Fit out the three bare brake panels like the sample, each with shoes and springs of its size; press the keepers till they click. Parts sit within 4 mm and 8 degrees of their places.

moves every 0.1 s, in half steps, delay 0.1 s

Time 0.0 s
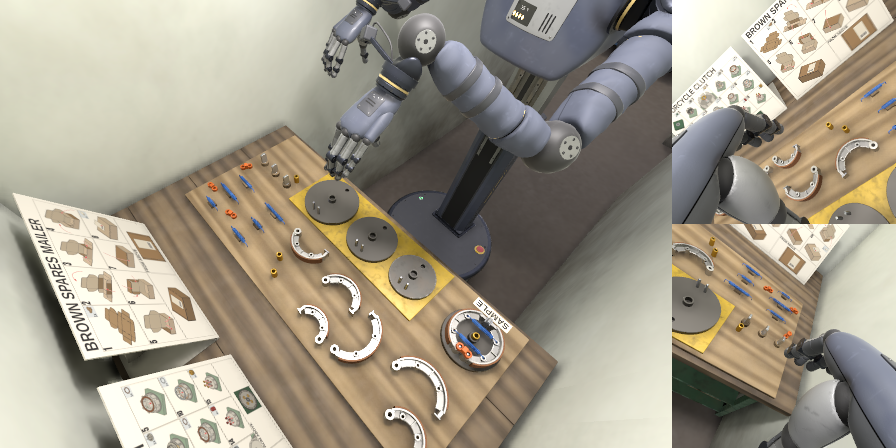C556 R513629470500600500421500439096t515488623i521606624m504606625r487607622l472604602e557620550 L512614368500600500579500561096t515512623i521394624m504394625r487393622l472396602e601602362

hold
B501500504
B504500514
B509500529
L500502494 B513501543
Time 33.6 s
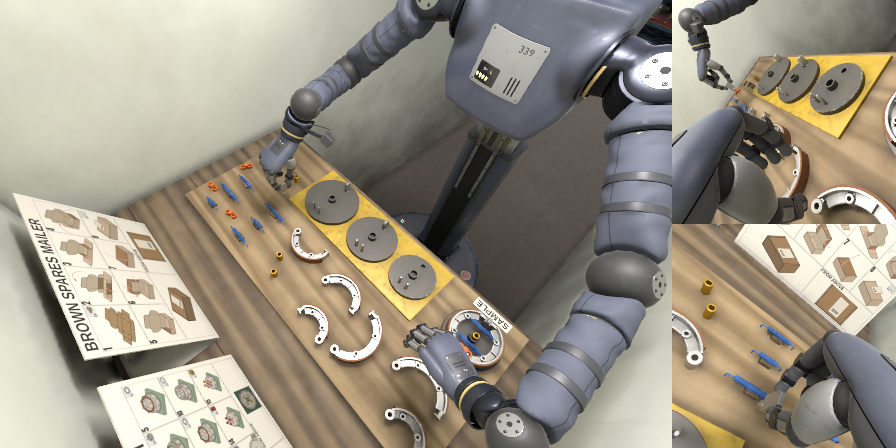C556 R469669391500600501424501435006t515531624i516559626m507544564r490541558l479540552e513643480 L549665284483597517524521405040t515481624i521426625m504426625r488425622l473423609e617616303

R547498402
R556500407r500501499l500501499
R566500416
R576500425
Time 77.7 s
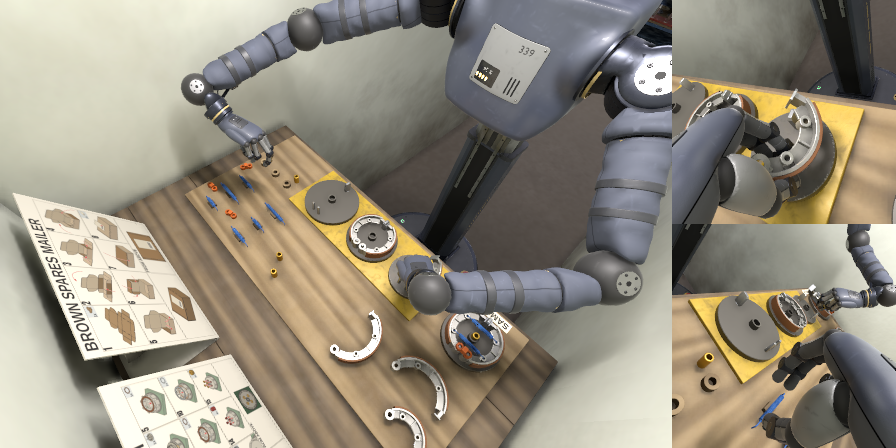C556 R452664412515597481591479463031t515524624i524570625m507570626r490541566l479539559e483605469 L555681327515599496497496400002t516461623i524439625m506450621r490457556l478458551e621627309

L500488500
hold
hold
L496482500500492500500
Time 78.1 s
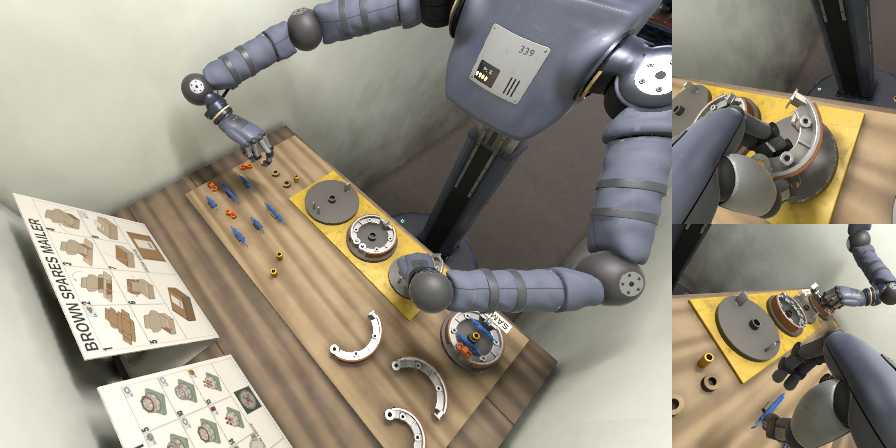C556 R452664412515597481591479463031t515524624i524570625m507570626r490541566l479539559e483605469 L555679327515599496497496400001t516461623i524439625m506450621r490457556l478458551e621627308

L487466499498484501500
L466458496499476503500
L445460492499468503500
L427470490499464503500
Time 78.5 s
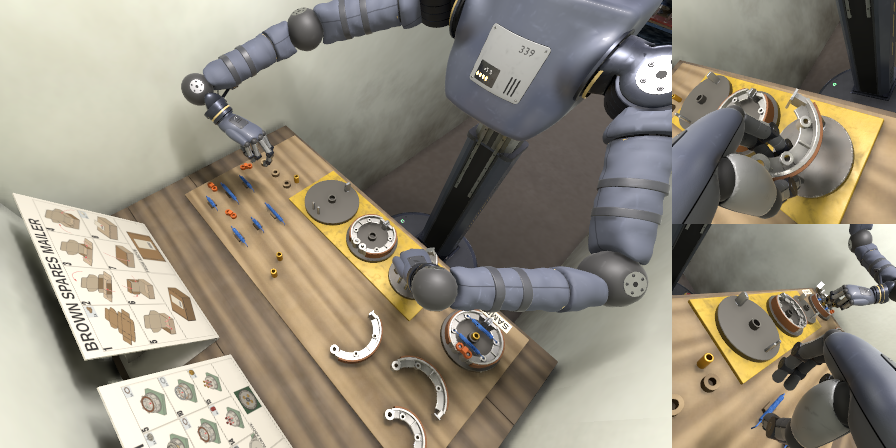C556 R452664412515597481591479463031t515524624i524570625m507570626r490541566l479539559e483605469 L550672327514599497511496401001t516461623i524439625m506450621r490457556l478458551e621625307

L418482489498462501500t499485494
L416494488496462501500
L416504488497462503500
L420520488497462503500
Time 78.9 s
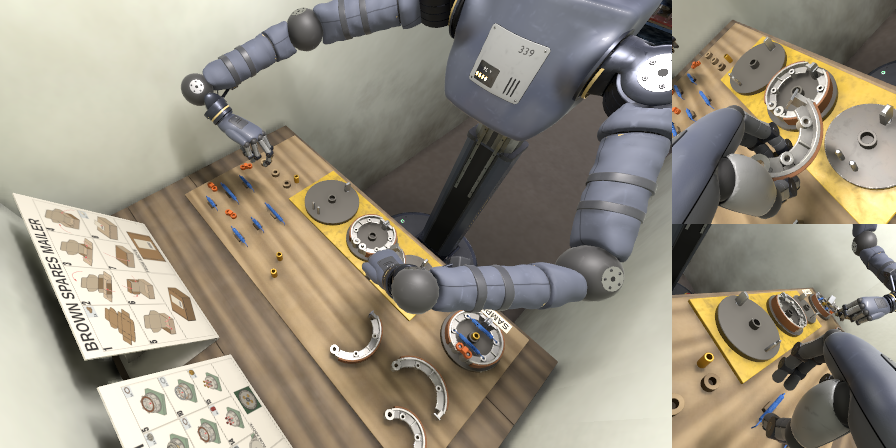C556 R452665412515597481591479463031t515524624i524570625m507570626r490541566l479539559e483605469 L532669324514599500539494408001t516461623i524440625m506450621r490457556l478458551e611624309

L427536488496462501500
L439554492496462501500
L453566495496462501500
L473570496496470501500
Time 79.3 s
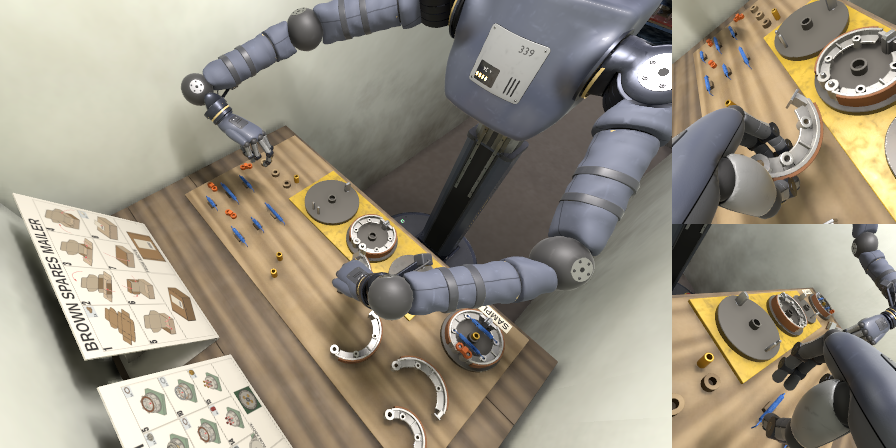C556 R452665412515597481591479463031t515524624i524570625m507570626r490541566l479539559e483605469 L518678323513599502563493423001t516461623i524440625m506450621r490457556l478458551e601625314

L488566498497480503500
L499554498499488503500
L502538499
L500520500t499486495m500502499
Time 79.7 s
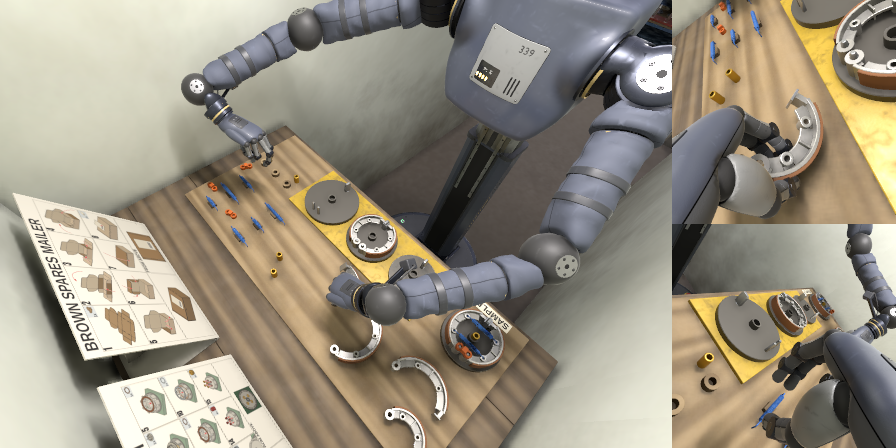C556 R452664412515597481591479463031t515524624i524570625m507570626r490541566l479539559e483605469 L515691322512599502573493432001t516461623i524440625m506450621r490457556l478458551e600630319

hold
hold
Lt500484495m500502499
hold
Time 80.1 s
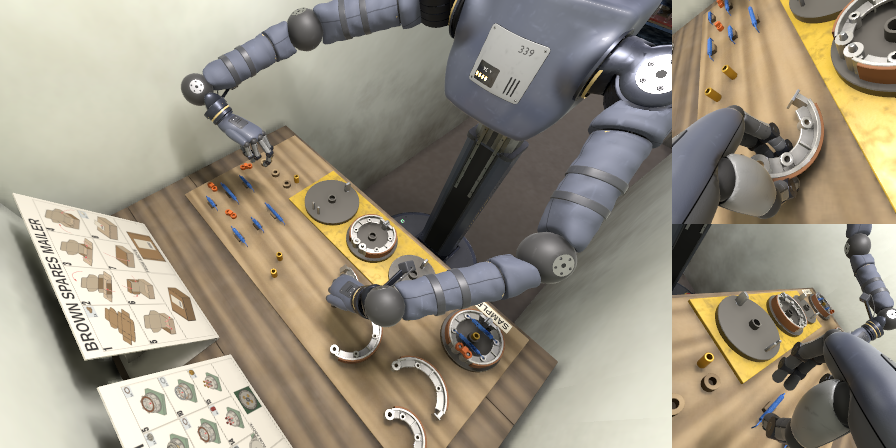C556 R452665412515597481591479463031t515524624i524570625m507570626r490541566l479539559e483605469 L515693322512599502573493432001t515462623i524440624m506451620r490457556l478458551e600630320

hold
L500502500t500492497i499507498
Lt500500499i500501500m499500500
L501502502t500502500i500499500m500498500
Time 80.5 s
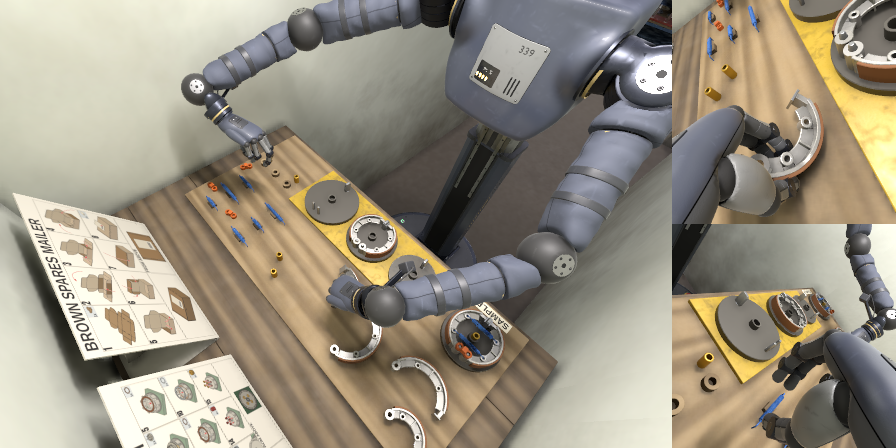C556 R452665412515597481591479463031t515524624i524570625m507570626r490541566l479539559e483605469 L515693322512599502573493432002t514462624i524440625m506451620r490457556l478458551e600630320

Lt500503500i500497500m500497500
Lt500503500i500496500m501495501
Lt500509500i500491500m501488502r500501502l500501501
Lt501517500i500484500m501479503r500500504l500501504
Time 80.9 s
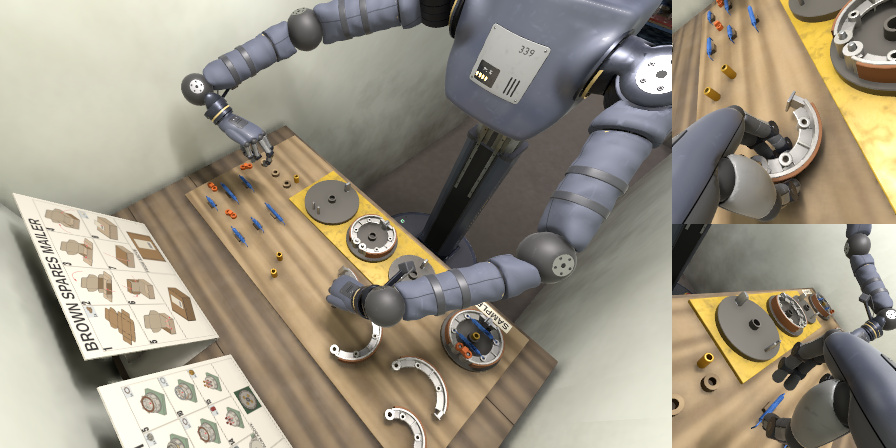C556 R452664412515597481591479463031t515524624i524570625m507570626r490541566l479539559e483605469 L515693322512599502573493432010t514466624i524436625m506447621r490457556l478458551e600631320

Lt501518500i500483500m500478503r500501505l500501503
Li499489500m500482502r500501503l501501505
Lt500507500i499498500m500491501r500503504l501501504
Lm500496501r500502504l500500503
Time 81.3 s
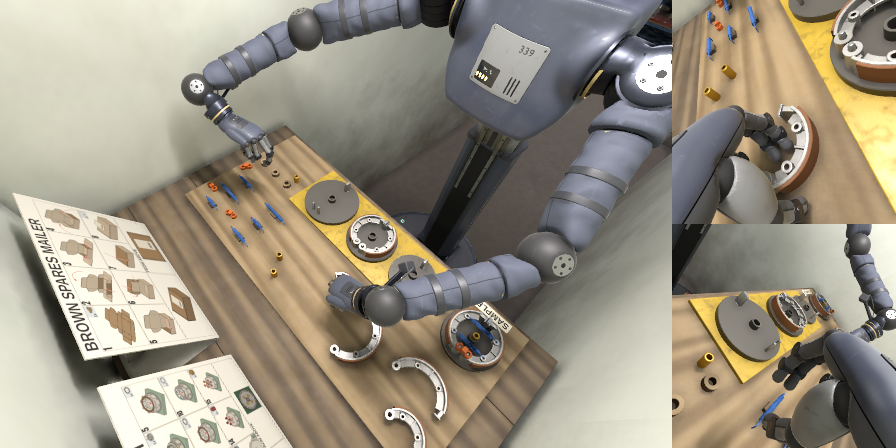C556 R452664412515597481591479463031t515524624i524570625m507570626r490541566l479539559e483605469 L515693322512599502573493432048t515484624i524419625m507423624r490458561l478460556e600631320

Lt500501501l500500502
L502496499r500500502
L502492499r500500502
L500488500l501501501e503492490
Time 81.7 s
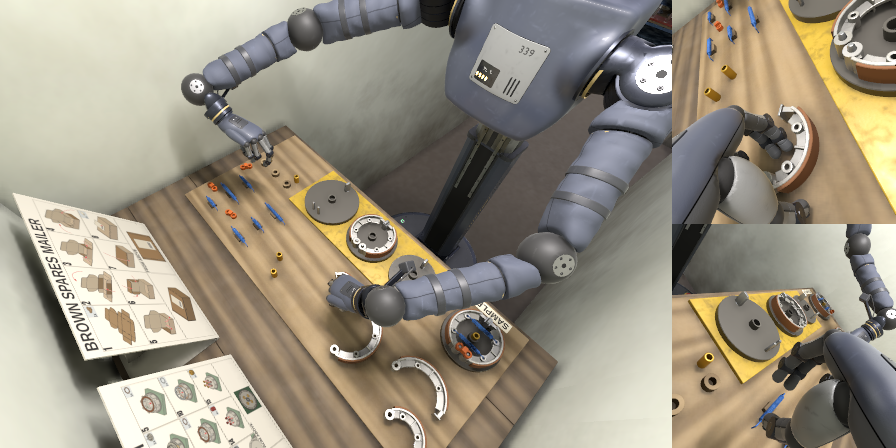C556 R452665412515597481591479463031t515524624i524570625m507570626r490541566l479539559e483605469 L515693322512599502573493432050t515486625i523421625m507420625r490460565l478460559e600631320

L500480500
L500470500
L500462500
L500458500
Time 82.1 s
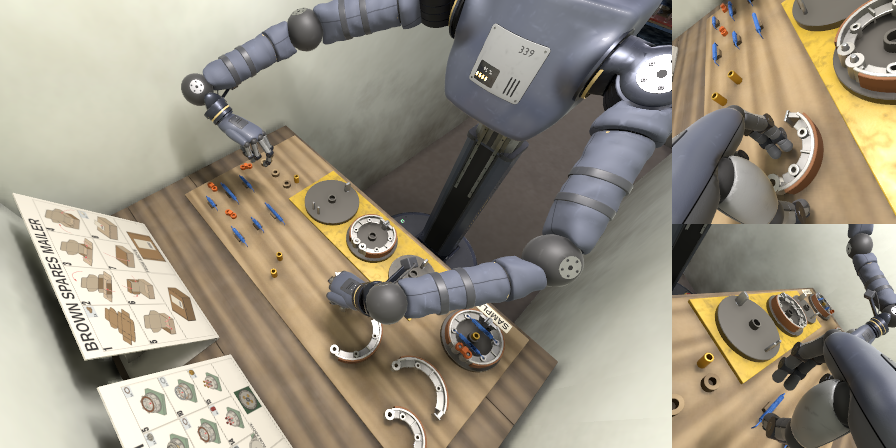C556 R452665412515597481591479463031t515524624i524570625m507570626r490541566l479539559e483605469 L515688322512599502573493432050t515486625i523421625m507420625r490460566l479461560e601629318

L500460500
L500468500
L500476500
L501488502
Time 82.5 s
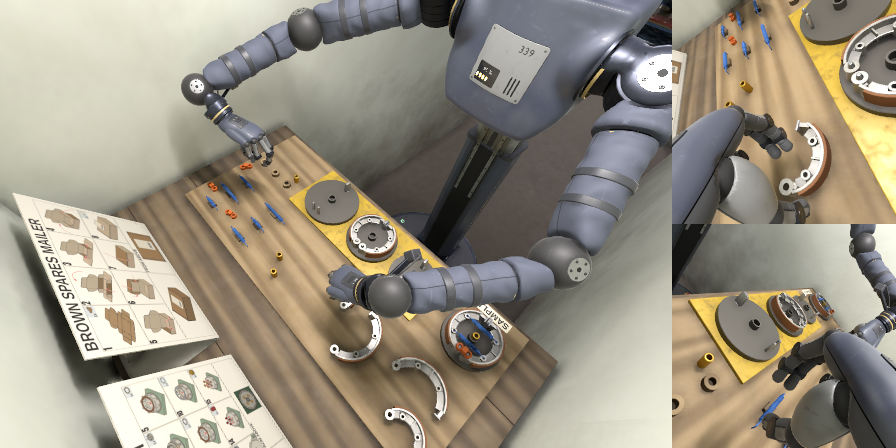C556 R452664412515597481591479463031t515524624i524570625m507570626r490541566l479539559e483605469 L515680322512599502573493432050t515486625i523421625m507420625r490460566l479461560e602627315

hold
L502500499
hold
hold
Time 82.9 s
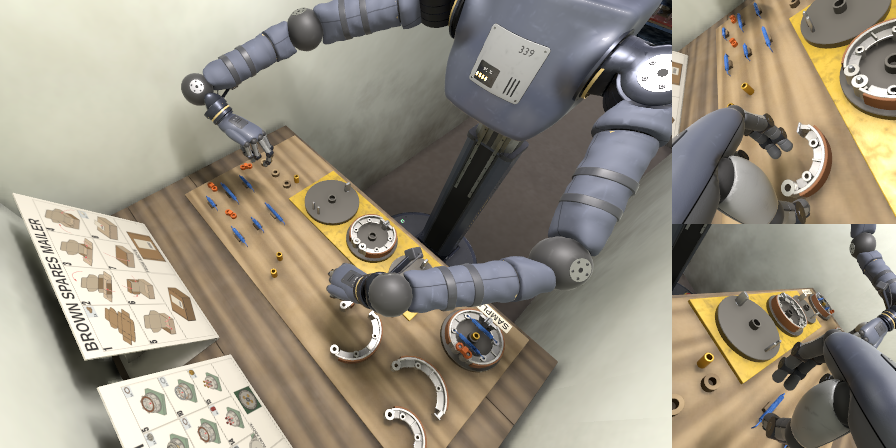C556 R452664412515597481591479463031t515524624i524570625m507570626r490541566l479539559e483605469 L515679322512599502573493432050t515486625i523421625m507420625r490460566l479461560e602627315

hold
L500502500498496505500t500495500i500505500m500505500
L500504500497490510500
L504508499496486512500t500495500m500505500
L504508499497484514500t500498499i500500501m500501500
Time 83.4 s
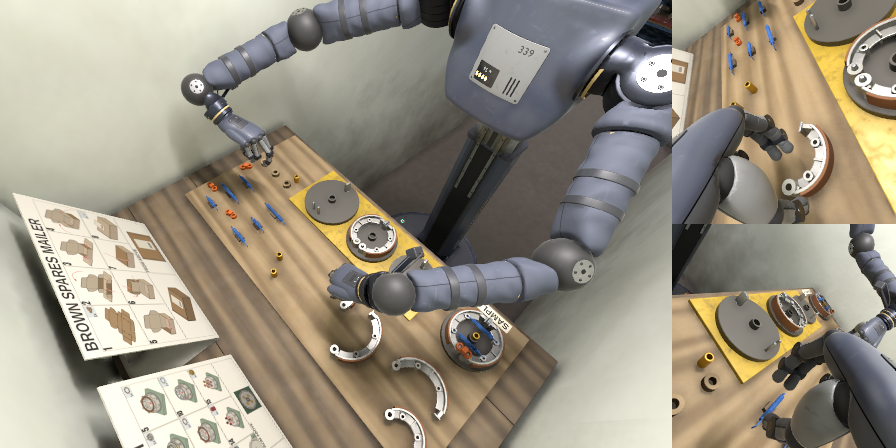C556 R452665412515597481591479463031t515524624i524570625m507570626r490541566l479539559e483605469 L515679322509600502576495435043t515483625i523424625m507424625r490460566l479461560e605628315

L502512499498486512500t500491498i500504500m500504499r500499498l500500499
L501512502498492507500t500497500i500501500m500502500r500499500l500499500
L500508500t501490499i500506499m500506499r500500498l500499498
Lt500499500i500502500m500501500r500500501l500500501
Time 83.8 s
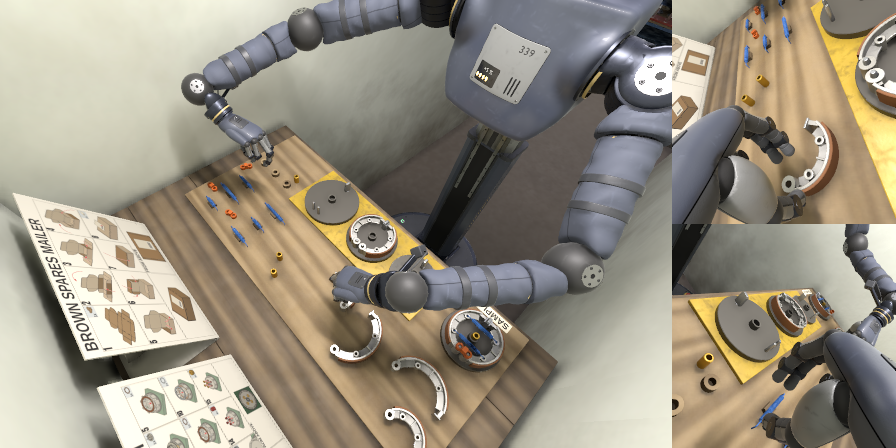C556 R452664412515597481591479463031t515524624i524570625m507570626r490541566l479539559e483605469 L515682322500600500582500442033t515476624i523428625m506428625r490459565l479461559e611631315

Lt500503500i501500500m500499500
Lt499506501
L501502502i500498500
L501514502
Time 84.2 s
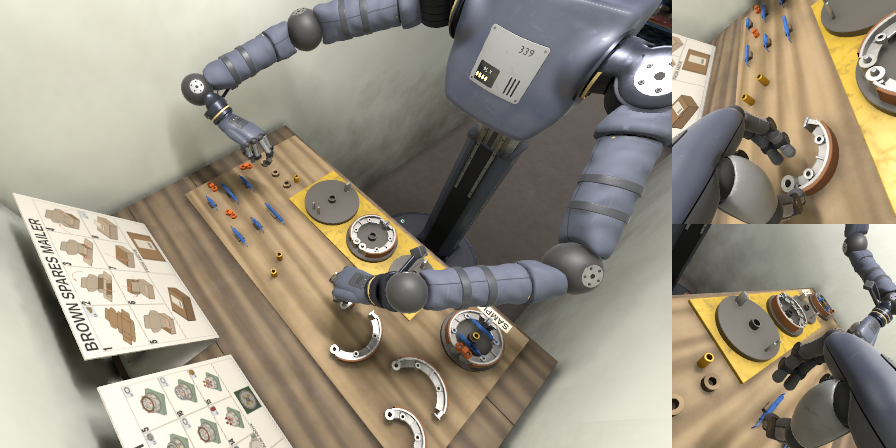C556 R452664412515597481591479463031t515524624i524570625m507570626r490541566l479539559e483605469 L515682322500600500582500442033t515477624i524428625m507428625r490460566l479461560e611631315

L500528500
L500532500498498501500
L500530500
L503528501
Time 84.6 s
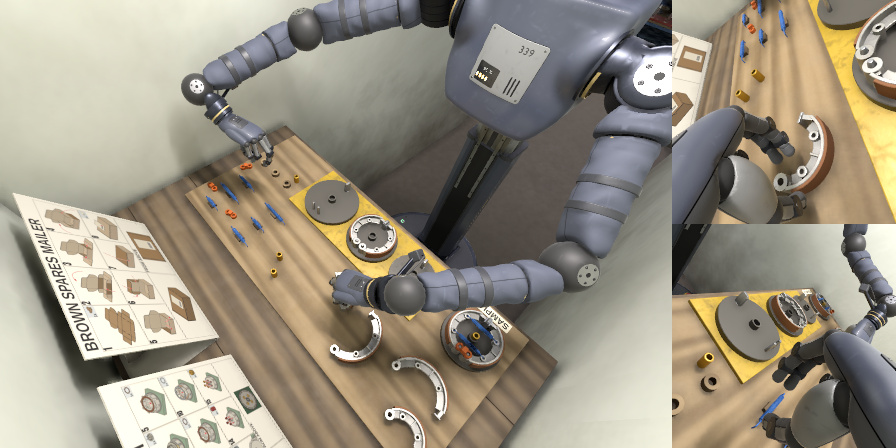C556 R452665412515597481591479463031t515524624i524570625m507570626r490541566l479539559e483605469 L515687322500600500582500443036t515479624i524428625m507428625r490460566l479461560e611633316

L503526501
L500522500
L498516501
L500508500
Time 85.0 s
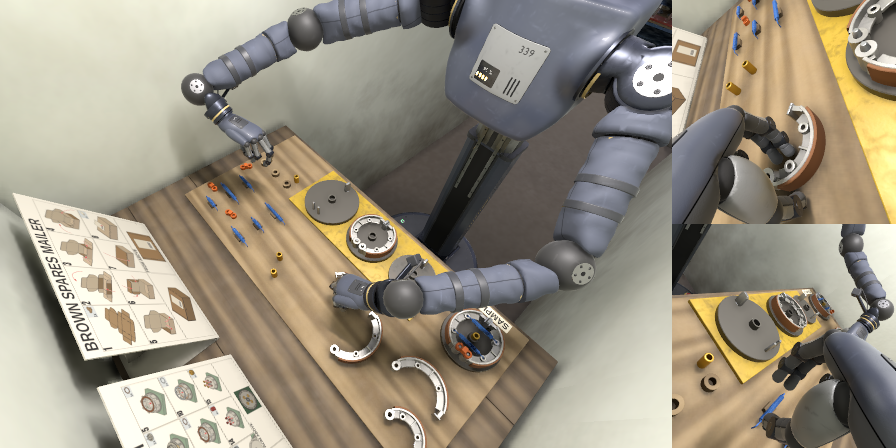C556 R452664412515597481591479463031t515524624i524570625m507570626r490541566l479539559e483605469 L515692322500600499582500443036t515479624i524428625m507428625r490460566l479461560e610635318

hold
hold
hold
Lt500494500i500504500m500504501
hold
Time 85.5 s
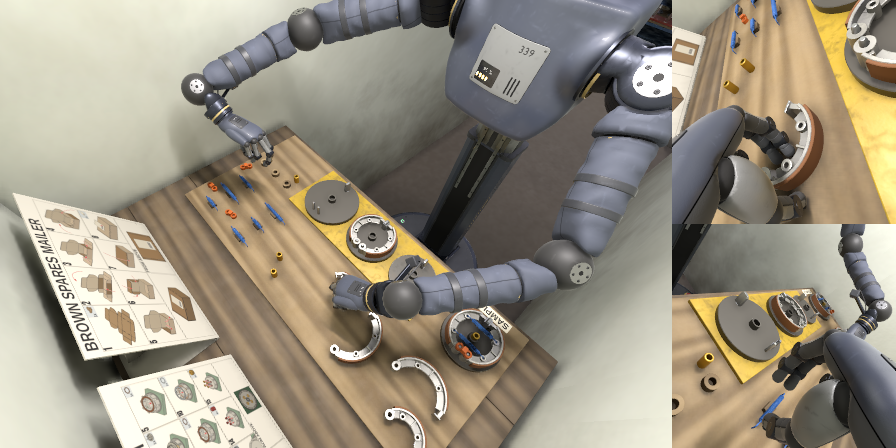C556 R452664412515597481591479463031t515524624i524570625m507570626r490541566l479539559e483605469 L515694322500600499582500443036t515479624i524428625m507428625r490460566l479461560e610635318

Lt500494500i500504500m500504500
Lt500495500i500504500m500506500
Lt500496500i500504500m500506500
Lt500496500i500504500m500505500
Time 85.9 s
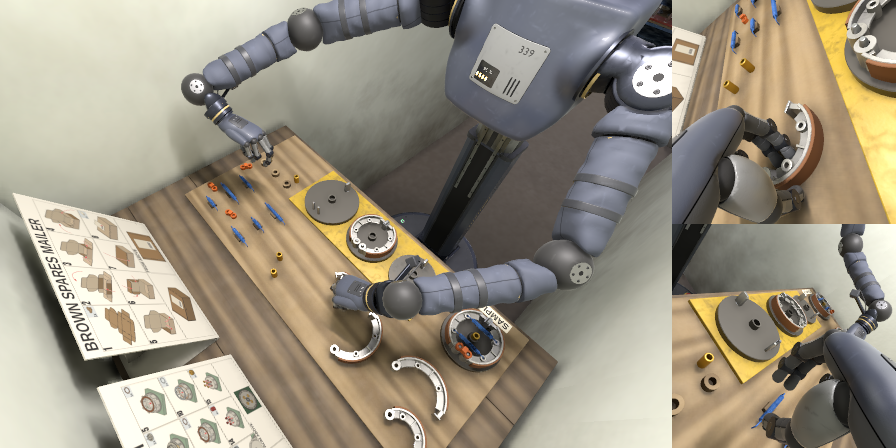C556 R452664412515597481591479463031t515524624i524570625m507570626r490541566l479539559e483605469 L515694322500600499582500443025t515472625i524432625m506433625r490460566l479461560e610635318

Lt500498500i500505500m500501500
Lt500496499i500501500m500503499
Lt501487496i499505498m499507497r500500498l500500498
Lt502478492i499508497m499511495r500500497l501500497
